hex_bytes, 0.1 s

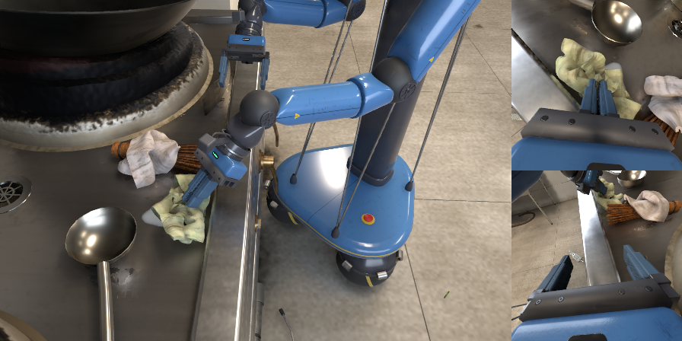R -36 541 843, -11 50 -86, -99 0 12, 94. L -129 591 500, -60 70 -37, -59 -8 80, 8. Camera 1379, 0 71 70, 100 0 0

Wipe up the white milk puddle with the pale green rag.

8007FF80180180080000080682E8357EC80580FF25
